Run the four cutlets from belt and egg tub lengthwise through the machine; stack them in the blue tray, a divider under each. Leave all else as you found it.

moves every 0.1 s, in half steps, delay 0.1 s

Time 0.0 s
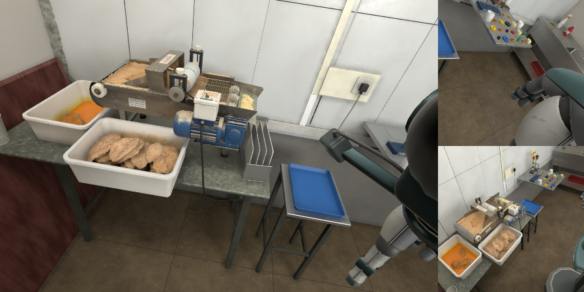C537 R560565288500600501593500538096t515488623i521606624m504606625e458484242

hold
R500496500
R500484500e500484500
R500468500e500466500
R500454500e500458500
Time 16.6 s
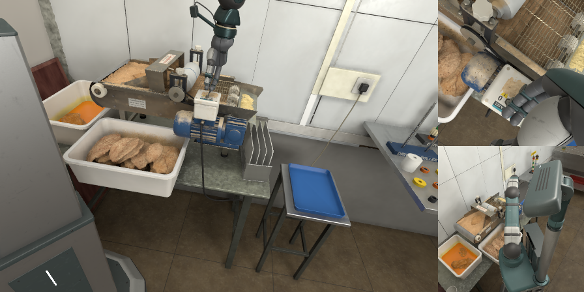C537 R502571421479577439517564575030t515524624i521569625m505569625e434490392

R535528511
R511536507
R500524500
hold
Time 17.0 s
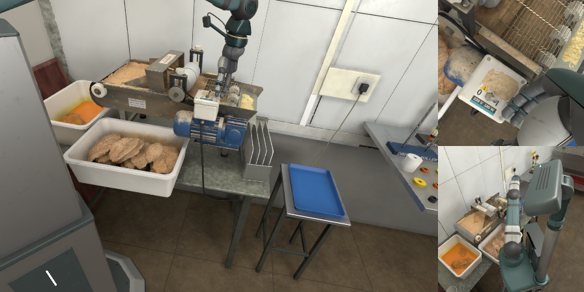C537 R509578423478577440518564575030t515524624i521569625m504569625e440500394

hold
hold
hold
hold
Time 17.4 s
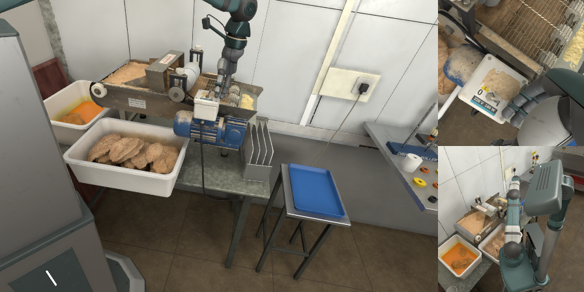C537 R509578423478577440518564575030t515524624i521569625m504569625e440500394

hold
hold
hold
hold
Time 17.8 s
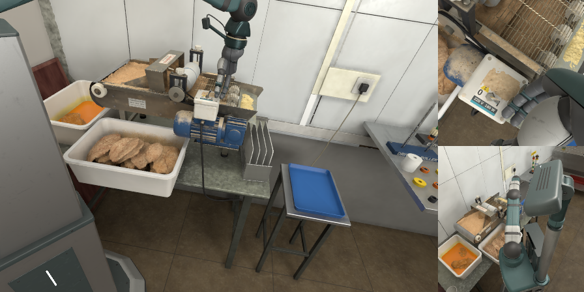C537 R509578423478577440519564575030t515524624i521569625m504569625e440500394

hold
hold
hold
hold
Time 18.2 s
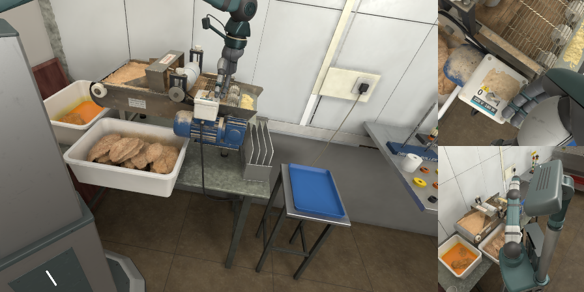C537 R509578423478577440519564575030t515524624i521569625m504569625e440500394

hold
hold
hold
hold
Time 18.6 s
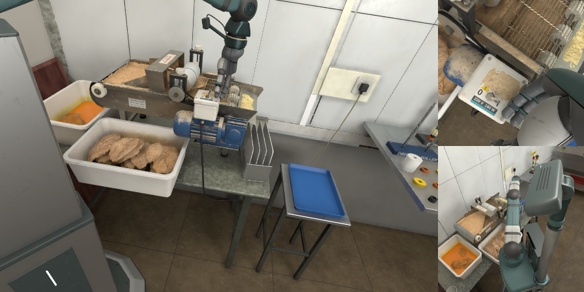C537 R509578423478577440519564575030t515524624i521569625m504569625e440500394

hold
hold
hold
hold
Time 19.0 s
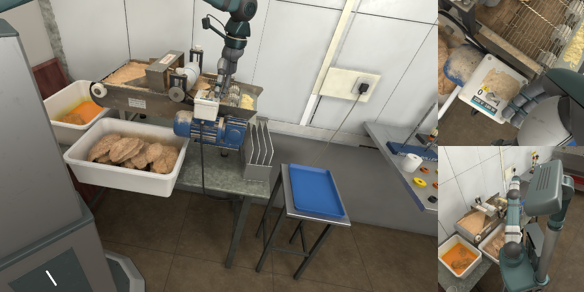C537 R509578423478577440519564575030t515524624i521569625m504569625e440500394

hold
hold
hold
hold
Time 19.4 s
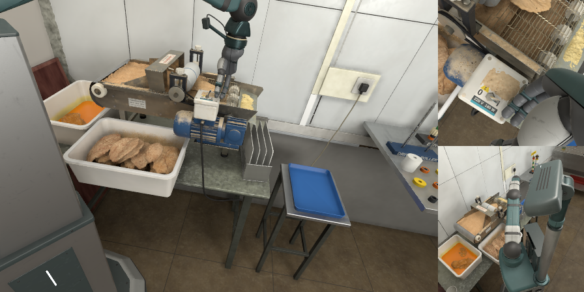C537 R509578423478577440519564575030t515524624i521569625m504569625e440500394

hold
hold
hold
R498500501
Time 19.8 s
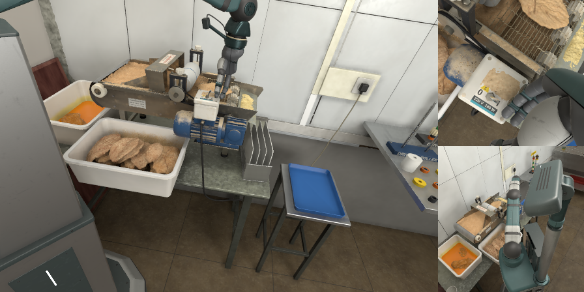C537 R509578423478577440519564575030t515524624i521569625m504569625e440500394

R487496498
R473494496
R463492496500498500500
R460490494
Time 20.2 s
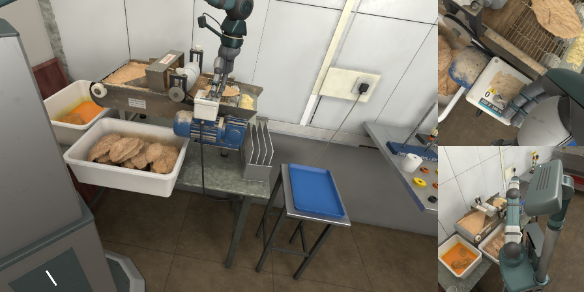C537 R505577422479577440518564575030t515524624i521569625m504569625e438496393

R462490494500498500500
R469490496500498500500
R478484497
R485476499499498503500
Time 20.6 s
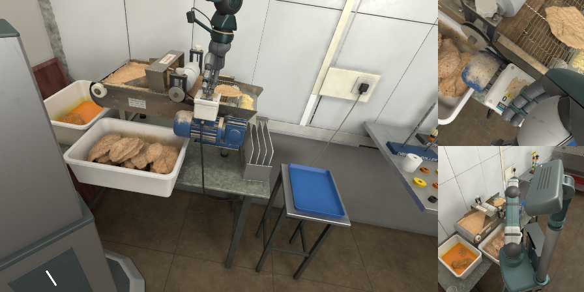C537 R498574421480577440518563575029t515524624i520567625m504569625e432488391

R496482499
R502494499
hold
hold
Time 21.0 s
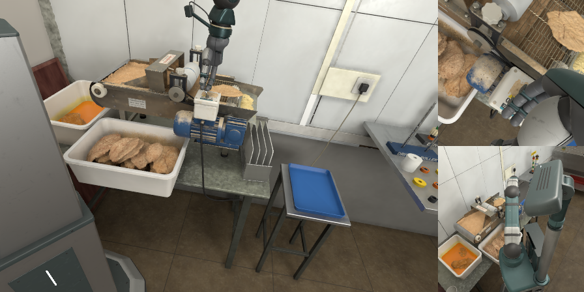C537 R497572421480577439517564575030t515524624i521569625m504569625e431487391

R490492501501502497500t500494500i500506500m500506500
R478484503t500482500i500518500m500517500
R456468508503506495500t501472500i500528500m500529500
R439458514504510492500i500523500
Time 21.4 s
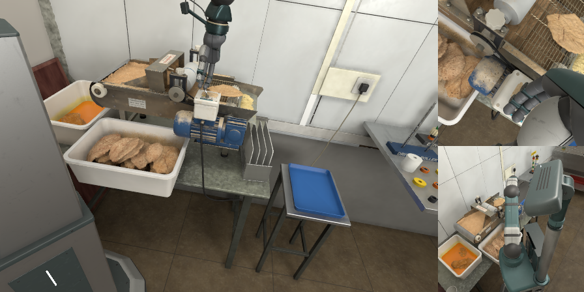C537 R494569421480578440519563575052t515514625i521581626m504580625e429484391

R423460522504510492500t500486499
R412468528506508492500
R399480538508508491500
R384492550508508491500t500499500
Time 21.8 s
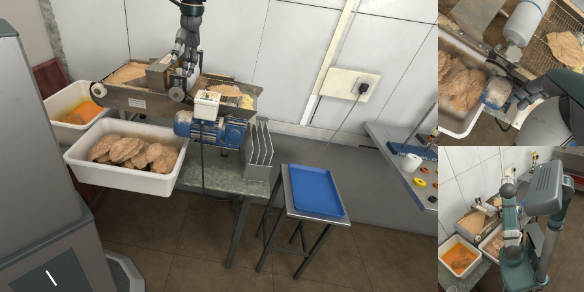C537 R477562427482581445528558576089t515495624i521599626m504599625e415472388

R376500557508504493500
R371506561508500493500
R370512559509496495500
R370518559509494497500
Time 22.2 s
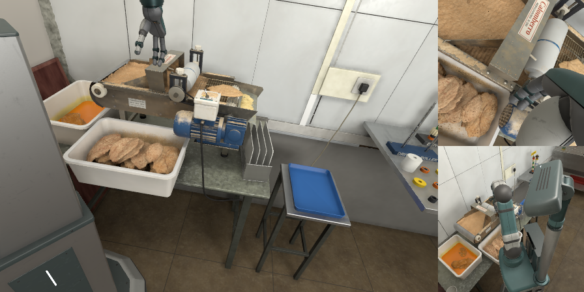C537 R450562439485586450532552579090t515495624i521599626m504599625e398464385

R370524559508488497500
R369530561506484500500
R369534561504482501500
R369536561504482501500
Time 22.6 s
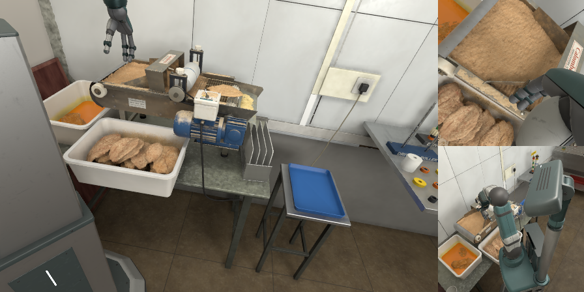C537 R422568451491588454525547585090t515495624i521599626m504599625e387461384

R368536559505480503500
R368536559503480503500
R370536559503482503500
R374536557505484503500
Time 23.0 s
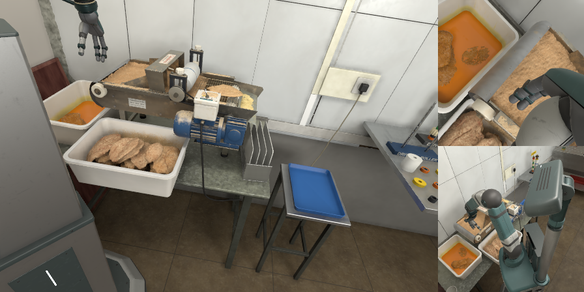C537 R395576463497589455511545589090t515495624i521599626m504599625e382462391

R390532548505486503500
R410526539503490503500
R438516527503494501500
R461510517503496501500
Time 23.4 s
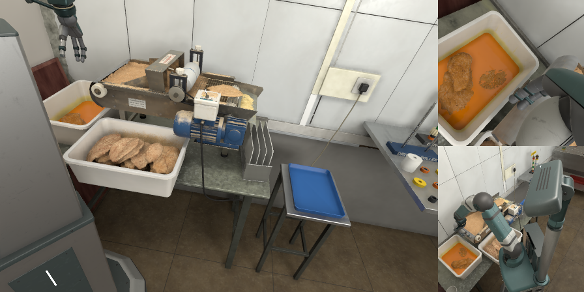C537 R374582473499590457502543590090t515495624i521599626m504599625e376466400

R480504509
hold
hold
hold
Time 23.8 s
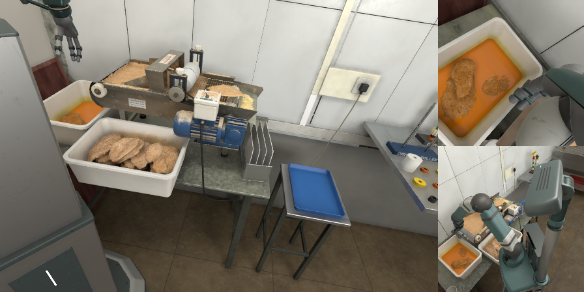C537 R371583474499591458501542591090t515495624i521599626m504599625e374467402

R493508504502496499500t500498500i500502500m500502500
R486518509506494500500
R474532517512490498500
R462546524516484499500
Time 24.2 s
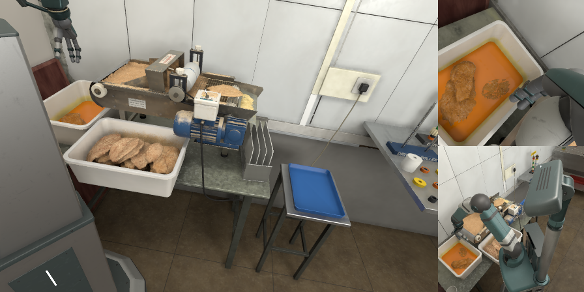C537 R369585476501592461498539592093t515493624i521601626m504601625e373467403

R446566535523480499500
R438584540527476499500
R435598539525476498500
R440608535520478497500
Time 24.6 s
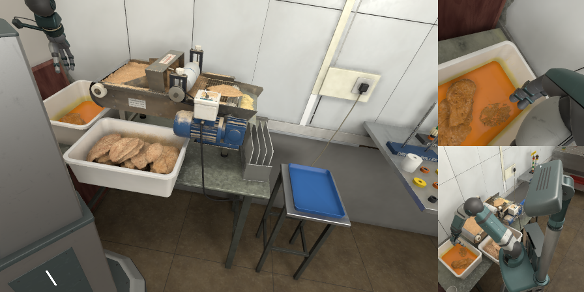C537 R358601484507597477484524596094t515493624i521601626m504601625e369473412

R453620529514482497500
R465626522506486498500
R479628513497490497500
R491628505488494496500
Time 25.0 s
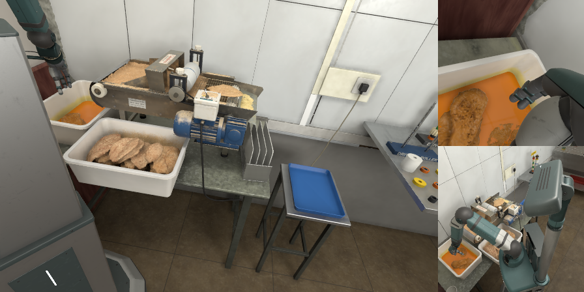C537 R349627490512598485472518594094t515493624i521601626m504601625e362490428

R498612501486496496500
R502590499489498498500
R502560499491500499500
R501536497494500500500
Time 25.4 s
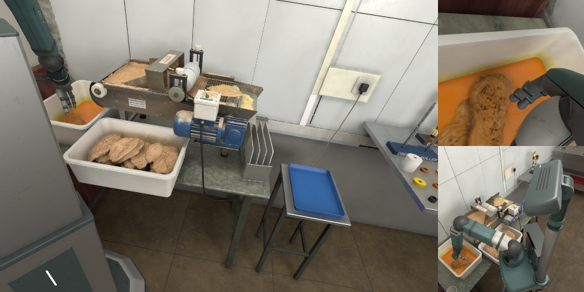C537 R349649490515596475470528591094t515493624i521601626m504601625e360510439

R499516498
hold
R500500500
R500500500500500500500
hold
R500504500504498501500
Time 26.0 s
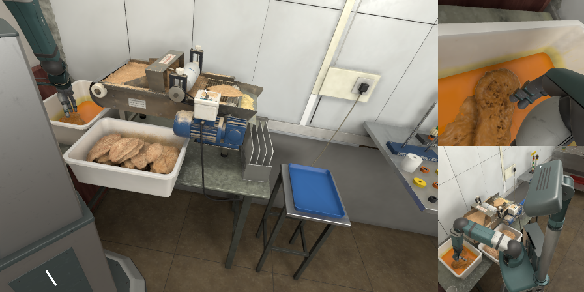C537 R349652490515595474470530591094t515493624i521601626m504601625e360514441

R500512500511498502500
R496524499522500503500
R494534500531500504500
R495542497534498506500
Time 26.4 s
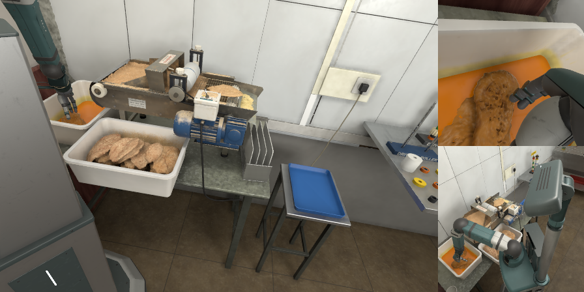C537 R348655490514597482469521593094t515493624i521601626m504601625e359516441

R495542497534498506500
R497538497527500504500
R499532496518500502500
R499526498511500502500
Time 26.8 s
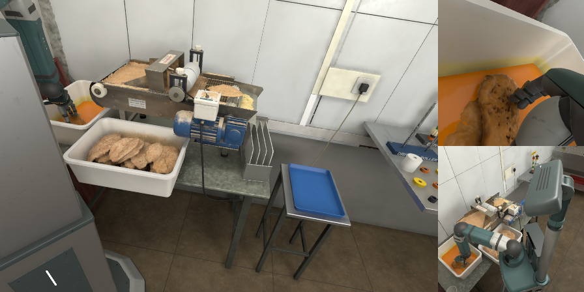C537 R347664491510599505468499595094t515493624i521601626m504601625e358525444

R499522498
R499516498502500499500
hold
hold
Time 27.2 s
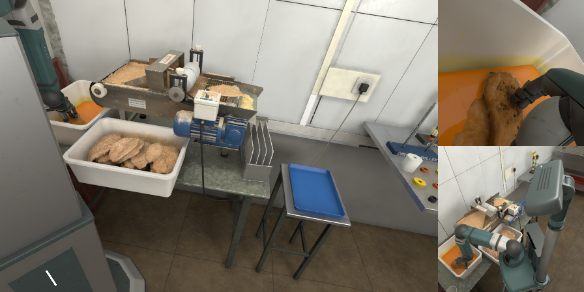C537 R347667491509599512468492594095t515493624i520602625m504602625e358530445

R502506499496500499500
Rt500506500i501493500m500493500
R499508504t500512500i501487500m500487500
R498508507t500512500i501487500m500487501
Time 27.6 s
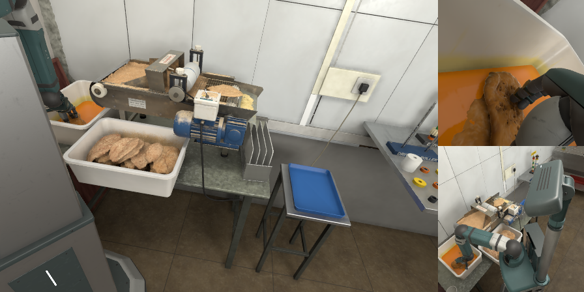C537 R347667491508599512468491594088t515496625i521600625m504599625e358531445

R499508504t500511500i500486501m501487501
R501508502t500512500i500486501m501487501
R501508502t500505500
R499508503t500505500i500501500m500499500
